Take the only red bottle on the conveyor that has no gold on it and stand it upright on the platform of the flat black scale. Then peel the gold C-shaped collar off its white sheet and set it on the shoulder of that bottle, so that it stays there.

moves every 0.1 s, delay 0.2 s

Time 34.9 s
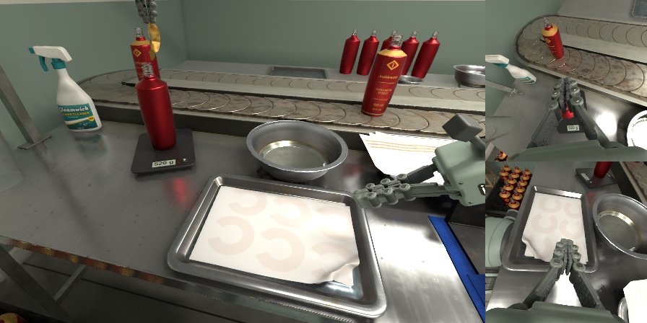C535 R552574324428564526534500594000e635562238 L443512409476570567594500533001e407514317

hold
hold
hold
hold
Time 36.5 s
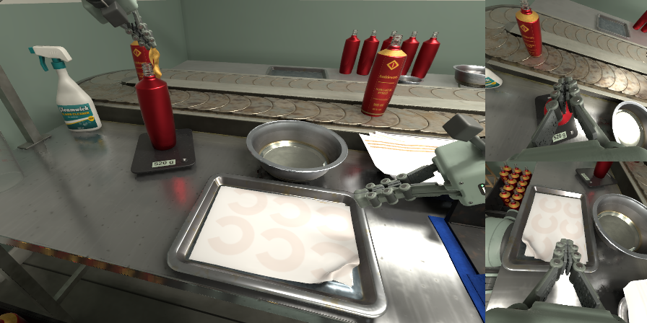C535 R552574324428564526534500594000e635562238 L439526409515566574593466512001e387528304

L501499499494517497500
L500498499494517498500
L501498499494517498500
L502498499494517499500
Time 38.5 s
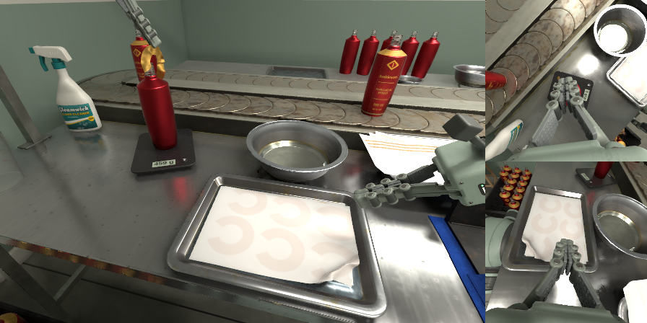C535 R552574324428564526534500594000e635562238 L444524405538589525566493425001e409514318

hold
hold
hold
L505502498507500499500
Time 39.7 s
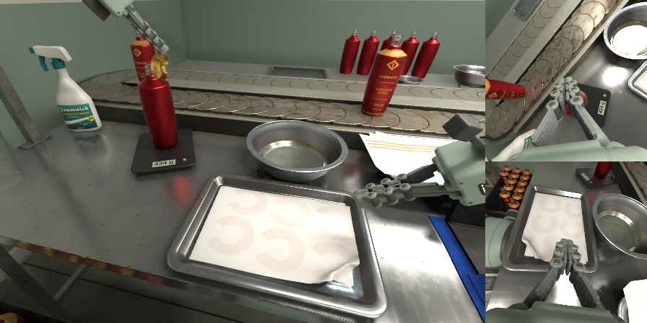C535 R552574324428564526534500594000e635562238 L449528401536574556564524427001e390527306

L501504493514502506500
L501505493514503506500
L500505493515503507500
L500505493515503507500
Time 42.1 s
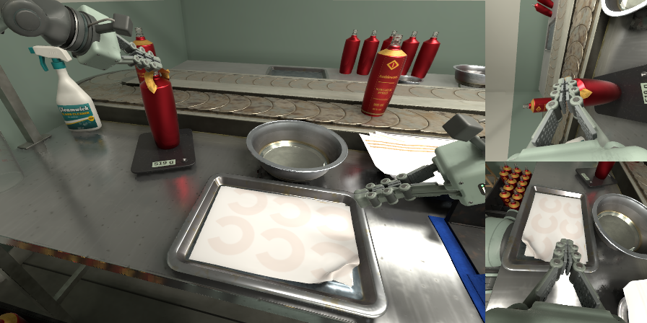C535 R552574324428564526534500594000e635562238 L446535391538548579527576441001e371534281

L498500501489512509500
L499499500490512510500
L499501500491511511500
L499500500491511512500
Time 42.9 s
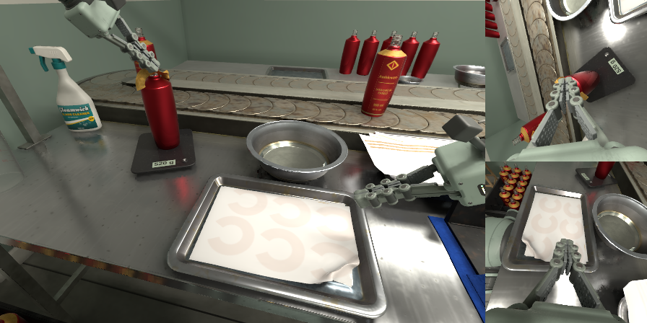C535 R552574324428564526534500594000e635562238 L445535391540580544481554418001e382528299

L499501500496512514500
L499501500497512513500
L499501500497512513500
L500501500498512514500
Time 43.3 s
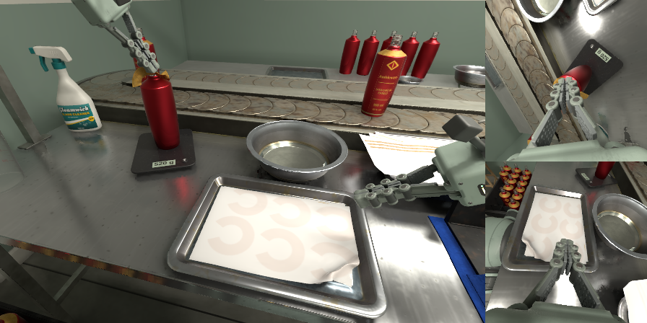C535 R552574324428564526534500594000e635562238 L444536391528591530454540421001e392523308

L500501500499512514500
L499501500500512513500
L498501500500512513500
L499501500501513513500
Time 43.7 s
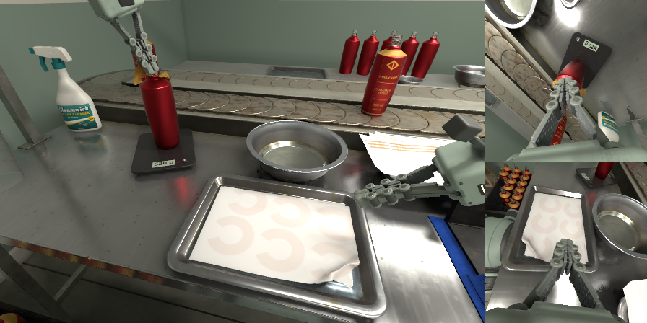C535 R552574324428564526534500594000e635562238 L444536391514596523433527430001e399519313

L500501499502513513500
L499501499502513513500
L499501499503513512500
L499501499503514512500
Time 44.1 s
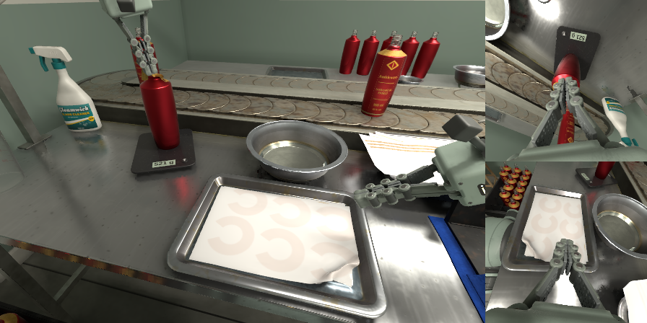C535 R552574324428564526534500594000e635562238 L444536391501597524419515444001e401517314

L498501500503513511500
L499501500502508506500
hold
hold
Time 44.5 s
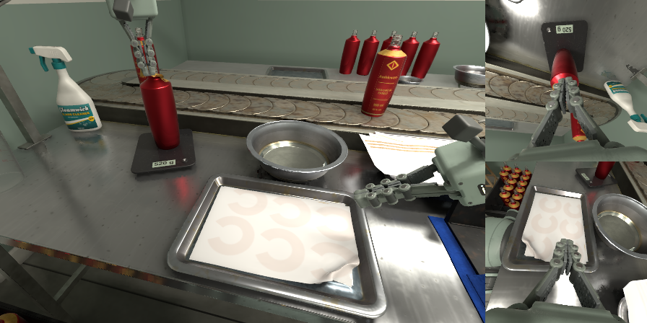C535 R552574324428564526534500594000e635562238 L443537391490595528408502461001e402516314

hold
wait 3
L499501499504504495500
L498501498508507490500
L496501497508508488500
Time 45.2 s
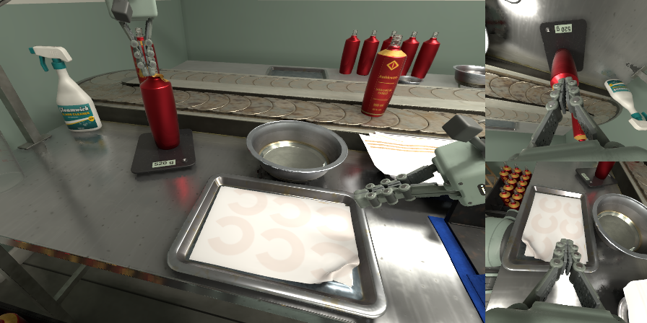C535 R552574324428564526534500594000e635562238 L443537391491595529407503462001e399517313

L497501498507508487500
L497502498507508486500
L497502498506507486500
L498501499505506485500
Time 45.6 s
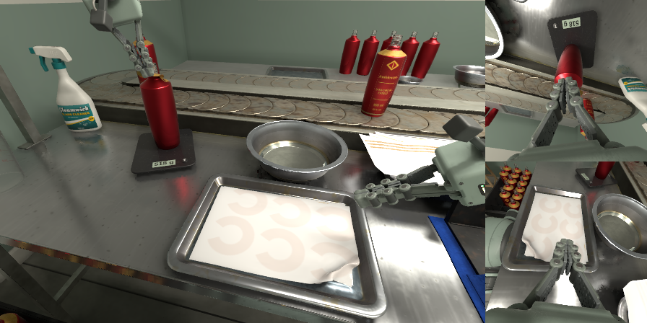C535 R552574324428564526534500594000e635562238 L442537390509591540406521473001e390522306

L498501499505505484500
L497502499504504484500
L498502499503503484500
L499501500502502483500
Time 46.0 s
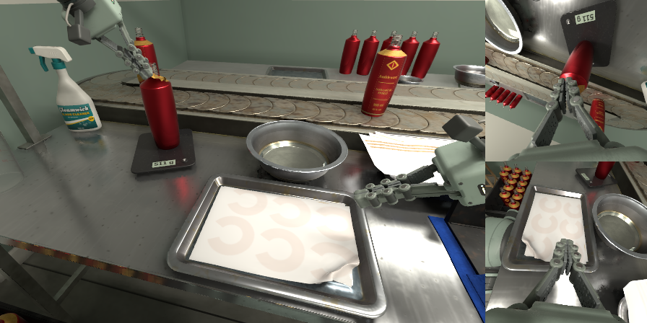C535 R552574324428564526534500594000e635562238 L441538389533582546411544485001e381528297

L498502500501502483500
L498502500501502483500
L499502499502502483500
L499502499502502483500
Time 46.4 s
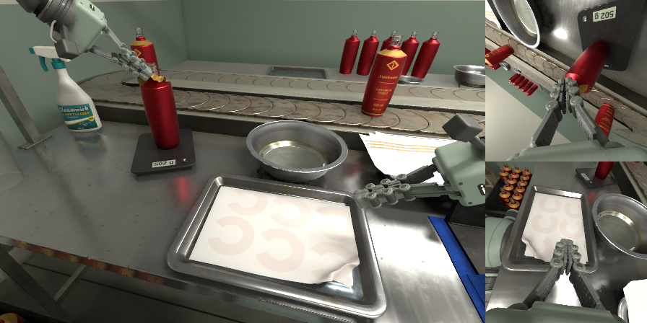C535 R552574324428564526534500594000e635562238 L440539389554570548425565490000e375532290

L498503500500502484500
L496504501498502484500
L495505501497502485500
L496504500498501491500
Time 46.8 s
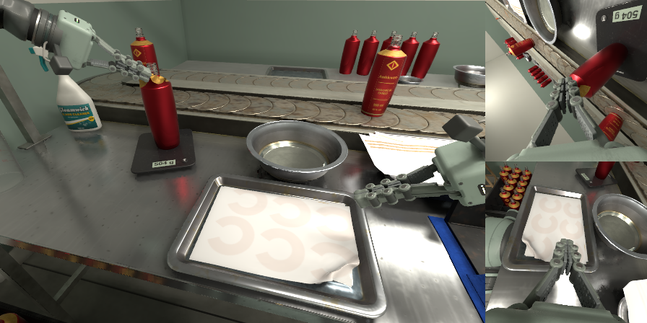C535 R552574324428564526534500594000e636562238 L440540389571553547443582493001e372535283

L498502500
hold
hold
hold
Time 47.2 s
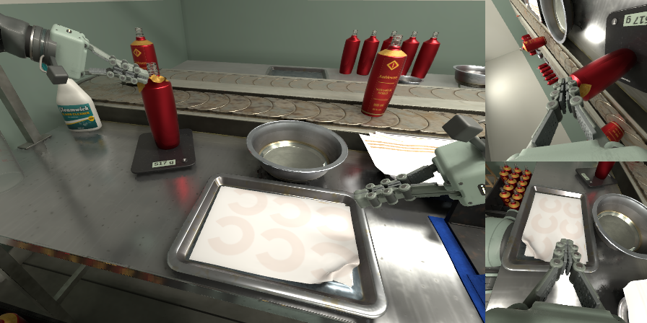C535 R552574324428564526534500594000e635562238 L438541389578543545455589492000e371537282

hold
hold
hold
L502498501497501506500
L504496502493503513500e512492523
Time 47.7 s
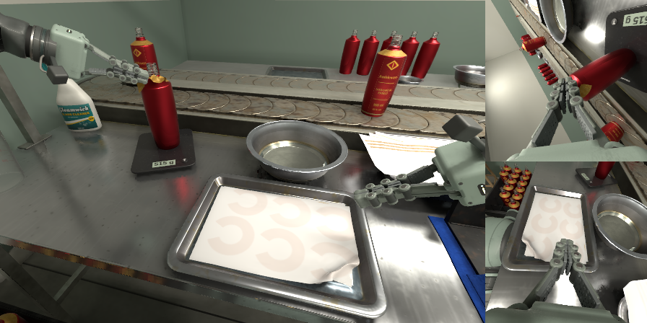C535 R552574324428564526534500594000e635562238 L438541389578543545455589492000e371537282

L505495503491503516500
L504496503491502516500
L504497504490502515500
L504497504490502515500
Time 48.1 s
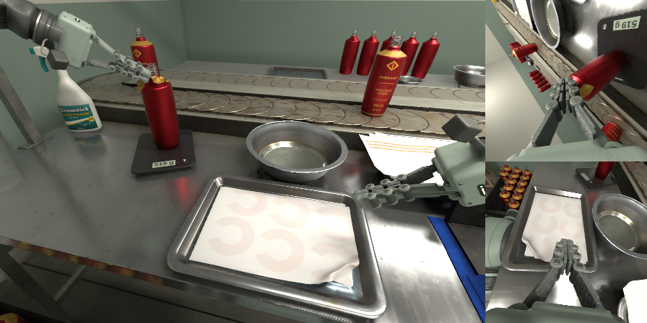C535 R552574324428564526534500594000e635562238 L439540390572559538442580486000e375534290

L505497503490501515500
L504496502490501515500
L504497502490501516500
L503498502491502517500
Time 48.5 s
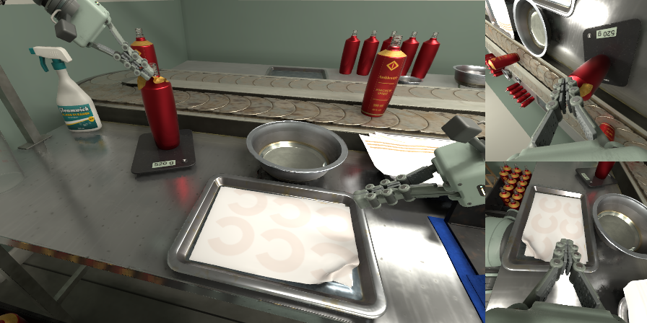C535 R552574324428564526534500594000e635562238 L441539391557578525425562477000e385528302

L503498501494503517500
L502499500496503517500
L501500499498504518500
L500500499499505518500
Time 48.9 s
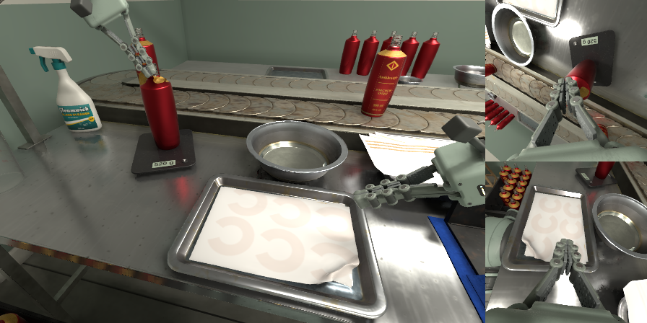C535 R552574324428564526534500594000e635562238 L443538392534593511411536473000e400519314

L500500499500505517500
L500500498501506517500e513484504
L500500498501506517500e511482501
L499500498502506517500e509482500
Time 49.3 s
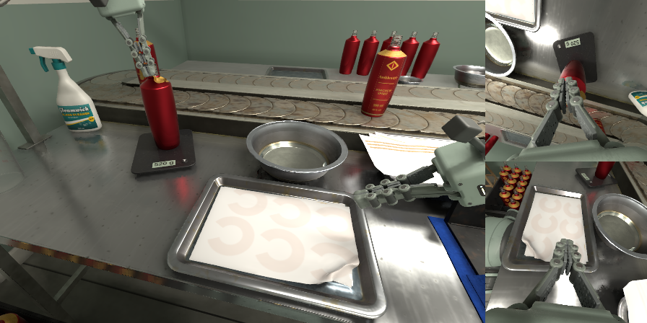C535 R552574324428564526534500594000e635562238 L443538392512599508403513478000e406515316

L500501498502507517500e508483499
L500502498502507517500e508484498
L500501498503507516500e506485497
L500501498503508516500e506485497
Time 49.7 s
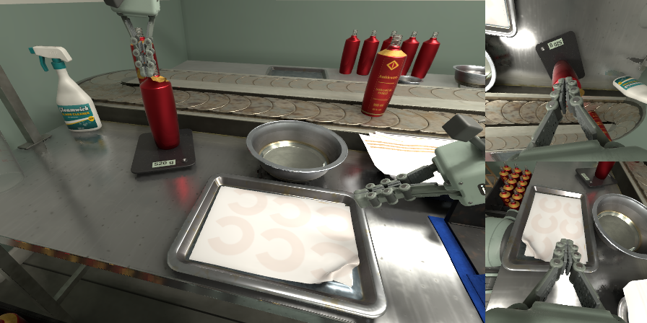C535 R552574324428564526534500594000e635562238 L442538391483598510402484489001e411505316

L499501498503508516500e506485497
L499501498503508516500e505485495
L499501498504508516500e505485495
L499501498504507515500
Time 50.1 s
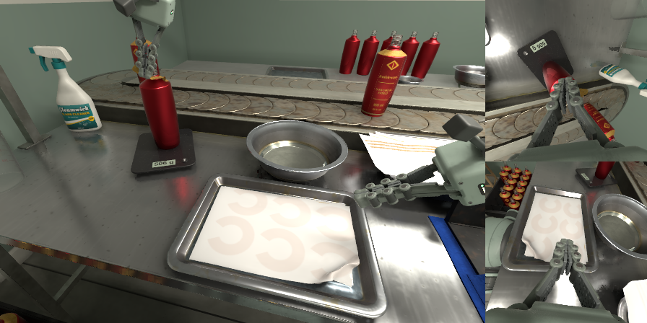C535 R552574324428564526534500594000e635562238 L442538390461590518408461499001e413498314

L500501498502504509500
hold
hold
hold
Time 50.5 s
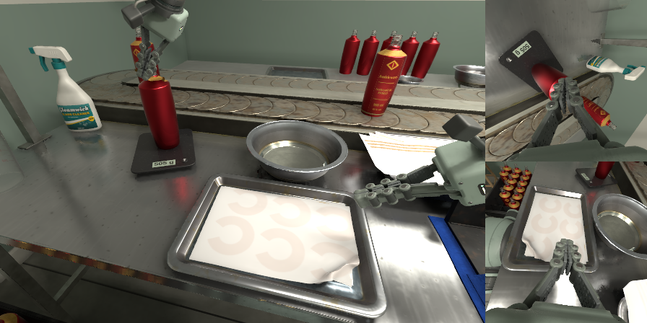C535 R552574324428564526534500594000e635562238 L442539389448582525416445505000e414496314

L500500500
hold
hold
hold
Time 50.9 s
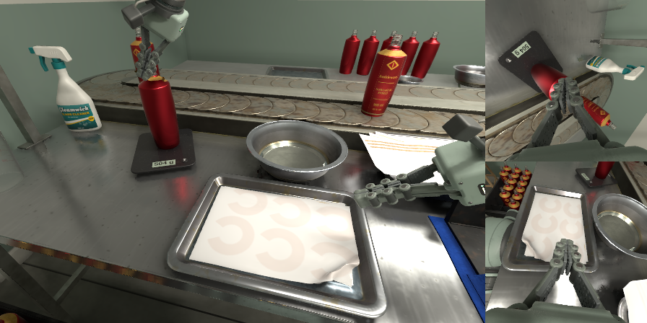C535 R552574324428564526534500594000e635562238 L442539389448582525416445505000e414496314

L500499500501499493500
L501498501501498487500
L500498501501497485500
L501499501501497485500
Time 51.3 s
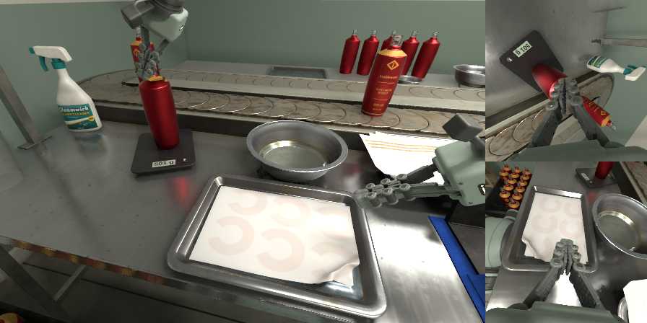C535 R552574324428564526534500594000e635562238 L442539389451584525414449504000e413496313

L501499501501496485500
L500498501502496485500
L500499501502495485500
L500499501502495485500
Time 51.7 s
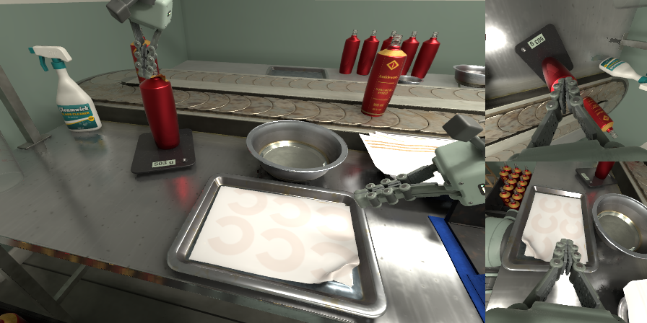C535 R552574324428564526534500594000e636562238 L443538390470592525405470498001e407499311

L500499501503495486500
L500499501503495486500
L500500500503494486500
L499500500503494487500
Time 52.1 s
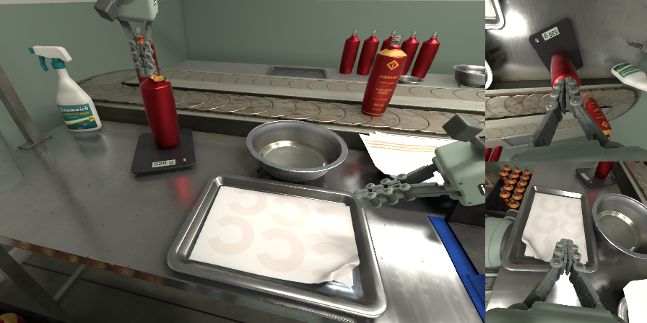C535 R552574324428564526534500594000e635562238 L442537390489595528401492490000e400502308

L500500500502497492500
L500500500501499497500
hold
hold
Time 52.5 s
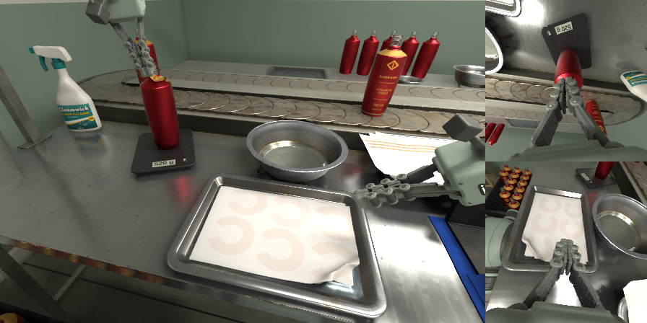C535 R552574324428564526534500594000e636562238 L442537390504595532402510483000e394506304

R491493502499500501510
R481485505499501502512
R470478508498502503500
R462473509497503504521
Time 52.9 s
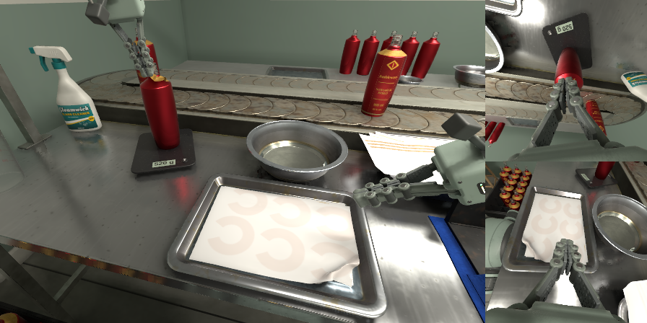C535 R551573324427564526534501594000e635562239 L442537390504595532402510483000e393506304

R457471510497505504500
R455472510497507503521
R453475509496509502500
R452478509496511502512
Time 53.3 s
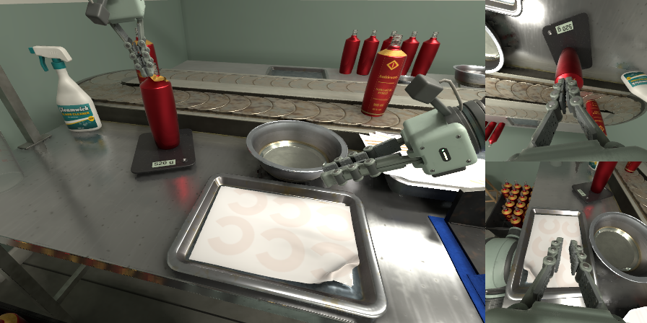C535 R533560329426561527539507592024e628562259 L442537390504595532402510483000e394506304

R450481509496512502500
R450484510497513501516
R449487511497515500500
R449490513498516500517
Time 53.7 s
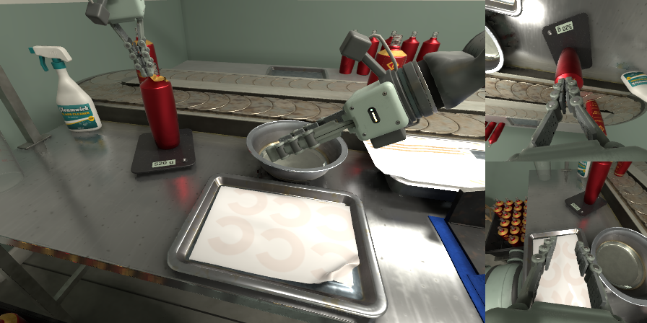C535 R514552332429562534552513585041e619559274 L442537390504595532402510483000e394506304

R450495515499516500500
R450499518500515500519
R452504523503514500500
R456509528505513500520
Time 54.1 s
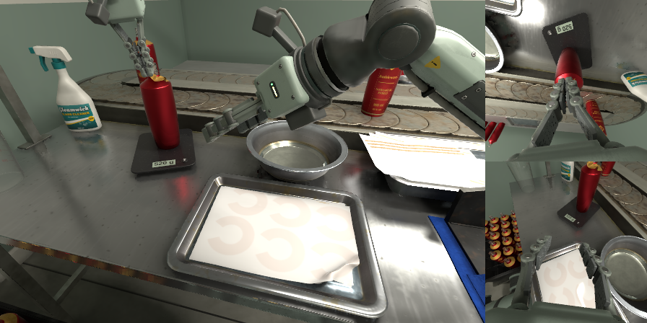C535 R491548337439564547570515570063e601551292 L442537390504595532402510483000e394506304

R462515534508511501500
R469519539511507502519
R477523543514502503500
R485524546516499504515
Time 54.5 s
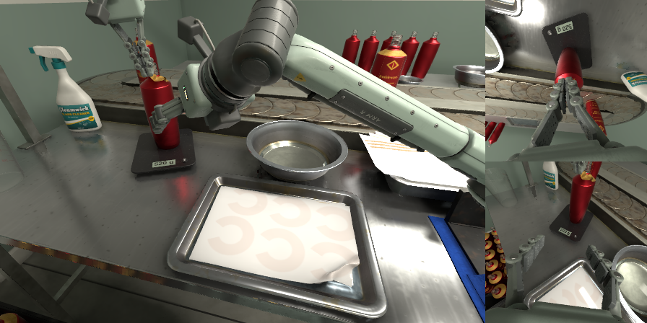C535 R471551348449560562582511556089e580549303 L442537390504595532402510483000e394506304

R492525546517495505500
R496524544516493506505
R494524541511494505500
R488522536507497502500e487511499
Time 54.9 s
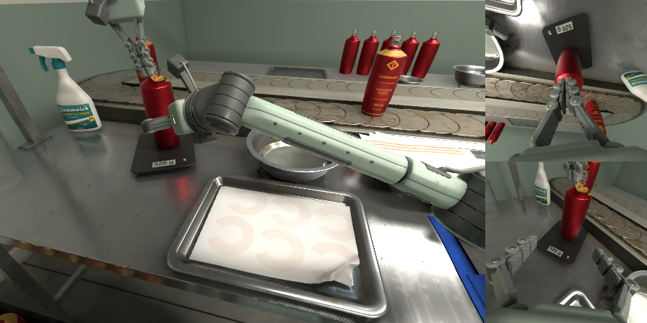C535 R463560367445542572581503559108e575559301 L442537390504595532402510483000e394506304

R487518527504499501500
R490513518
R495508510
hold
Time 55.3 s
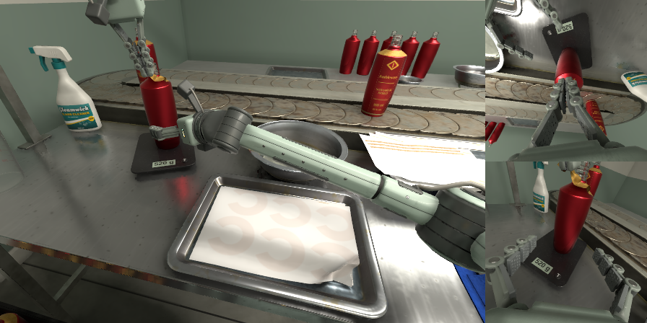C535 R457569382439531573577500564110e570564301 L442537390504595532402510483000e394506304

hold
hold
hold
R494504509500500500495
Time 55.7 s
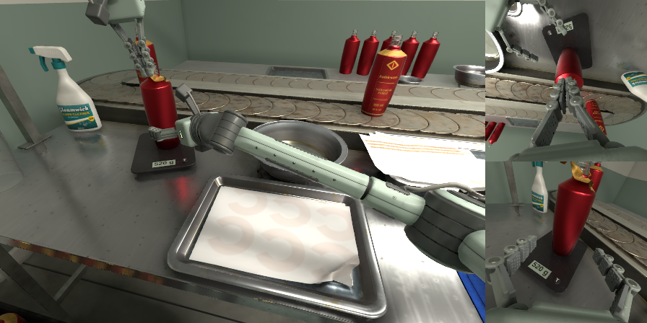C535 R456571385439531573577500564110e568565301 L442537390504595532402510483000e394506304

R486508519500500500488
R480510525
R479510527500500500484
R481508525
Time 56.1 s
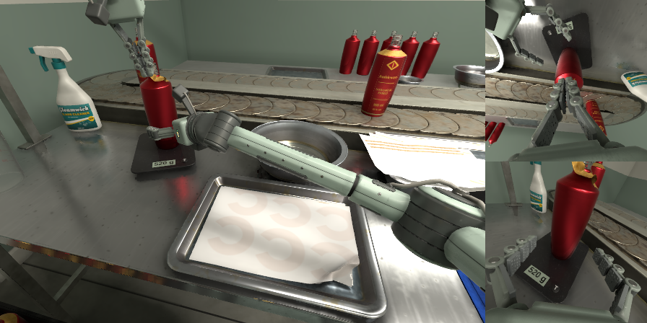C535 R452573390439531573577500564110e563564302 L442537390504595532402510483000e394506304

R484506521500500500485
R487504517
R489503514
R494501508
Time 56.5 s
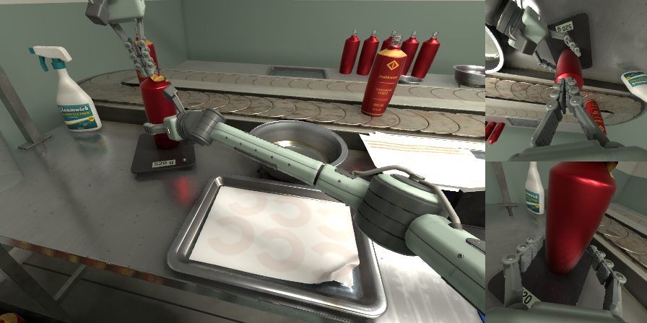C535 R444576400439531573577501564090e550560303 L442537390504595532402510483000e394506304

hold
hold
R500500500500500500477
hold
hold
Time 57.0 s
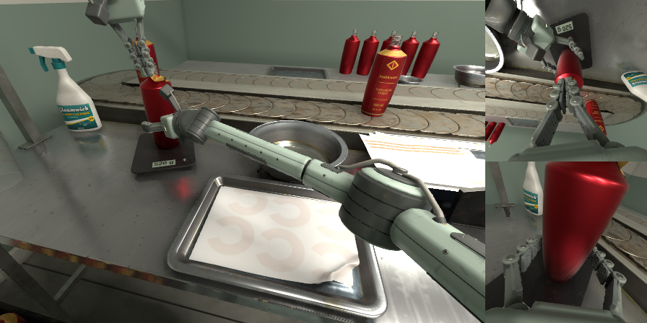C535 R441577403439531573577500564090e544558304 L442537390504595532402510483000e394506304

hold
hold
hold
hold
hold
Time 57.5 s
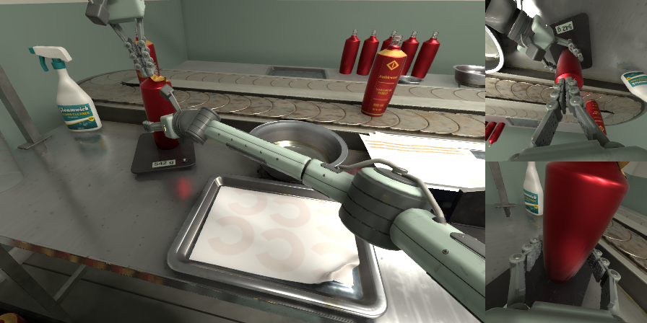C535 R441577403439531573577500564080e544558304 L442537390504595532402510483000e394506304

L500500500500500500512
hold
hold
hold
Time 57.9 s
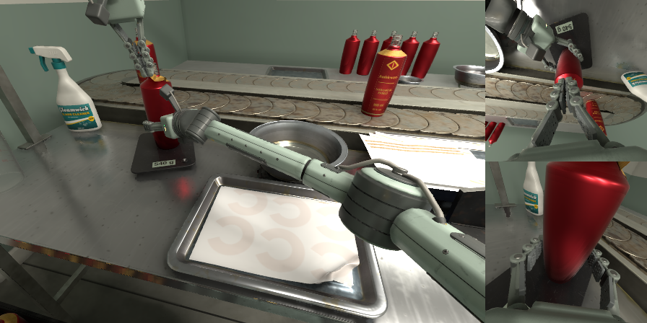C535 R441577403439531573577500564079e544558304 L442537390504595532402510483000e394506304

hold
hold
hold
hold
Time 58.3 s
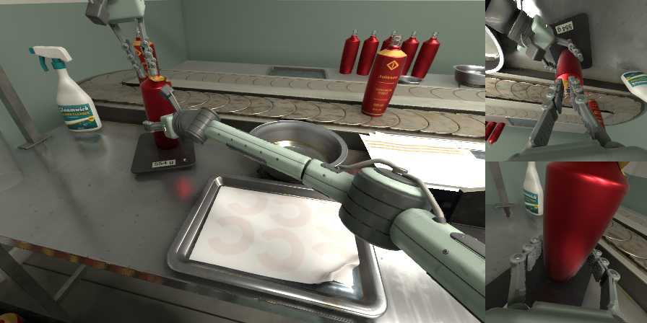C535 R441577403439531573577500564079e544558304 L442537390504595532402510483013e394506304

hold
hold
hold
L500501500501500500500
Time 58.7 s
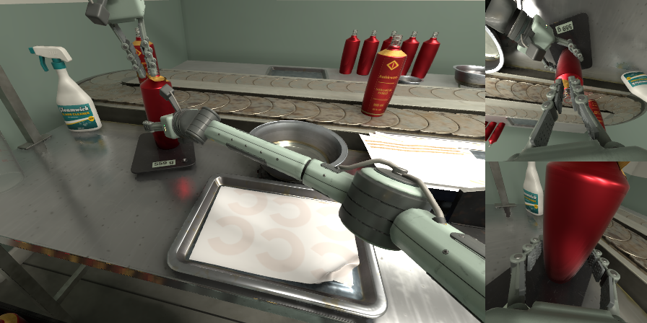C535 R441577403439531573577500564079e544558304 L442537390504595532402510483013e394506304

L498503499508501501500
L496506498515501503500e479507483
Re500497501 L495507497517501504500e477509480
L496508498517501504500e478512481
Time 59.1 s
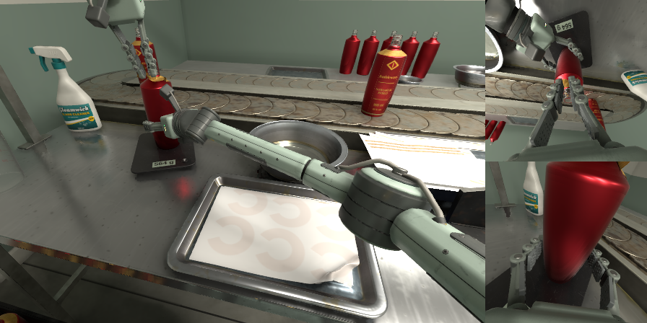C535 R441577403439531573577500564079e544558303 L442538390503593537402510484013e391507303

L495508498517502505500
L494507498516504507500
L493507499514506509500
L492507500512507511500
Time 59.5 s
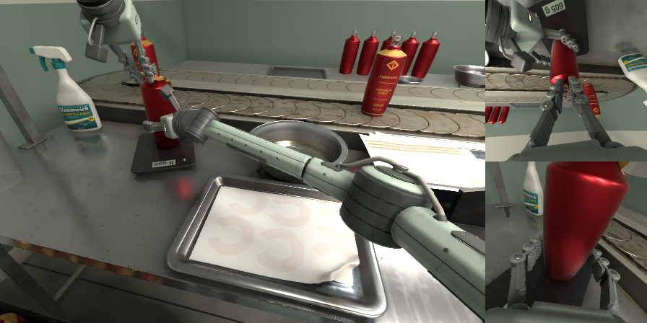C535 R441577403439531573577500564079e544557304 L440541389498580560401506488013e382512294

L492506501510508512500
L492505501508508512500
L495503501505505508500
hold
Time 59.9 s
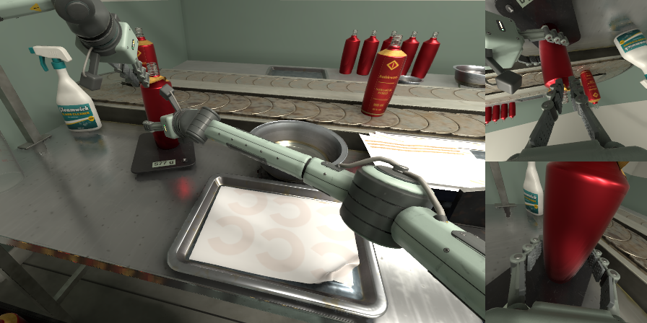C535 R441577403439531573577500564079e544557304 L436544389493565575401489500013e376518288

L500501500
hold
hold
hold
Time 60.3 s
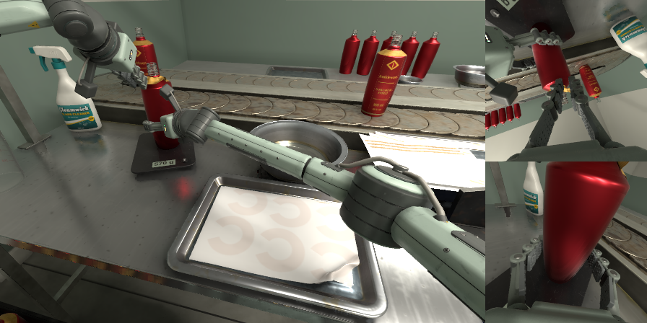C535 R441577403439531573577500564079e544557304 L435545389492562578401484502013e376518288

hold
L495500502502504505500
L491501504504508509500
L490502504504508510500
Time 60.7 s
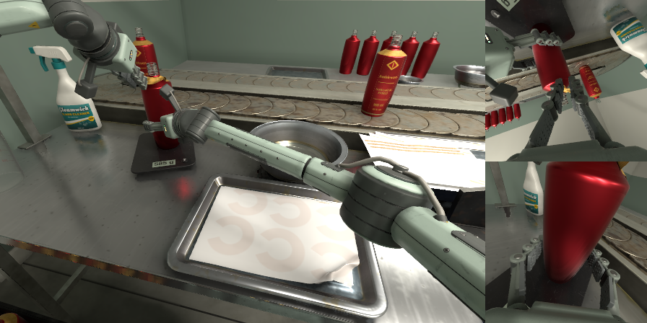C535 R441577403439531573577500564079e544557304 L435545389492563578401484502013e376518288

L490501505503507508500
L492500507500506505500
L493499508497504500500
L496498509494502494500
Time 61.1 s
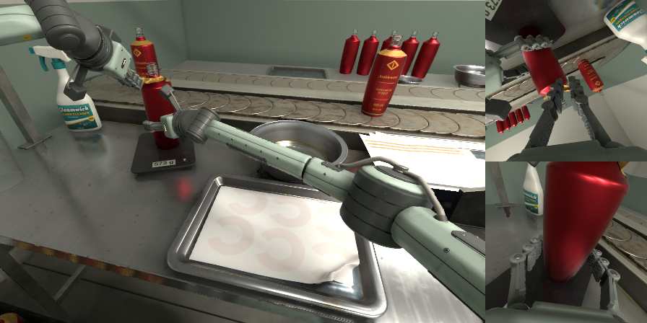C535 R441577403439531573577500564079e544557304 L431545391493558581405471512013e373521284

L498497509492501489500
L499497509490500487500
L500497509490500487500
L501497509490500487500
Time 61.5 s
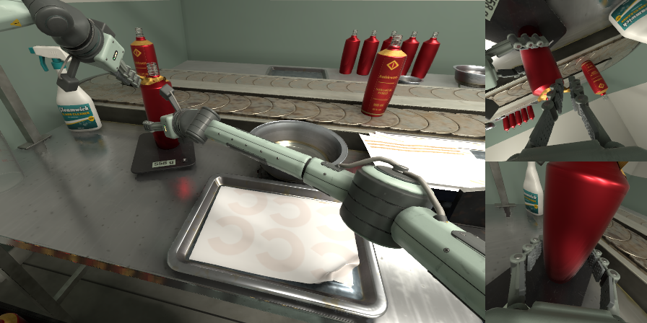C535 R441577403439531573577500564079e544557304 L429545395501564577404479518013e374520285

L501497509490500487500e506492507
L500497508490500487500
L500497507491501487500
L500500505494501492500
